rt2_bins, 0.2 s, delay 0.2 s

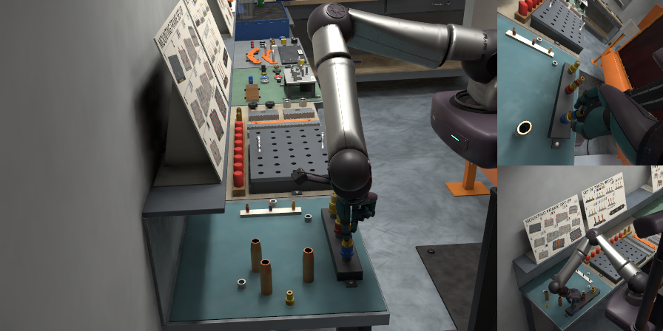R 395 133 105, -1 0 -100, -39 -92 0, 22, tips 15 28 124, 24 66 125, 6 65 125, -10 40 63, -21 40 56. Base. Camera 651 1075 753, -5 -89 -45, -100 8 -6

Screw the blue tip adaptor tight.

0 127 128 128 129 129 210 196 128 128 128 128 128 128 128 128 128 128 128 129 128 128 128 128 128 128
